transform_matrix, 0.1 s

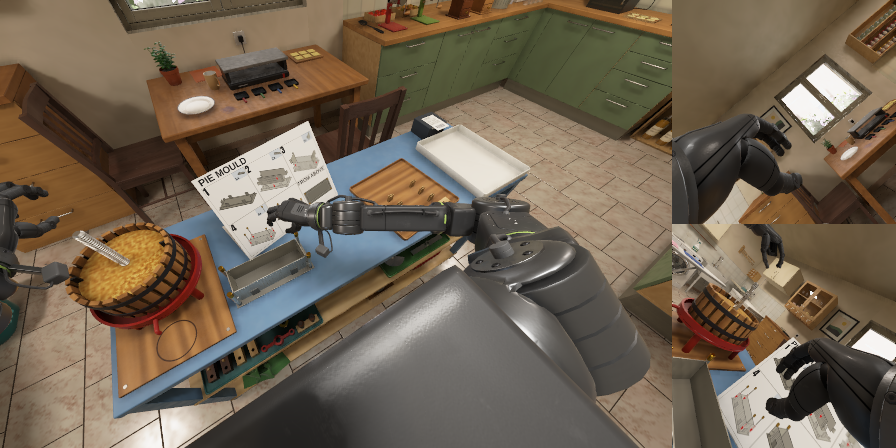R 480 -93 220, 41 33 -85, 65 54 53, 33, tips 12 17 104, 20 62 105, 5 62 106, -8 33 55, -18 33 50. L 590 259 403, 78 -13 -62, -61 11 -79, 32, tips 13 -17 105, 20 -62 106, 5 -61 105, -8 -34 55, -18 -33 50. Base. Head -31 55. Camera 115 -37 710, 49 -30 -82, -52 -85 0
right matrix: -0.635 0.654 0.412 0.480 0.773 0.541 0.332 -0.093 -0.005 0.529 -0.849 0.220; gripper: 0.033; thumb: 0.012 0.017 0.104; index: 0.020 0.062 0.105; middle: 0.005 0.062 0.106; ring: -0.008 0.033 0.055; little: -0.018 0.033 0.050
left matrix: -0.172 -0.606 0.777 0.590 -0.985 0.108 -0.133 0.259 -0.004 -0.788 -0.615 0.403; gripper: 0.032; thumb: 0.013 -0.017 0.105; index: 0.020 -0.062 0.106; middle: 0.005 -0.061 0.105; ring: -0.008 -0.034 0.055; little: -0.018 -0.033 0.050
base: 0.000 0.000 0.000
head: -0.549 0.953

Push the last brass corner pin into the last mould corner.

right matrix: -0.535 0.650 0.540 0.493 0.845 0.416 0.336 -0.166 -0.006 0.636 -0.772 0.238; ring: -0.008 0.033 0.054; little: -0.017 0.033 0.050
left matrix: -0.171 -0.606 0.777 0.590 -0.985 0.109 -0.132 0.259 -0.005 -0.788 -0.616 0.403; index: 0.019 -0.063 0.105; little: -0.017 -0.033 0.050
head: -0.547 0.954
